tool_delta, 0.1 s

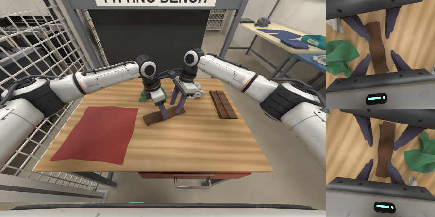R 63 436 396, -21 97 -9, -34 1 94, 55. L -4 437 372, 21 97 7, 33 -1 -94, 76. Base. Head 0 49. Camera 1368, 0 75 66, 100 0 0

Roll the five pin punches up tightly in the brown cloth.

R505515522499503500518 L505485522501504500502 B500500500 E500500
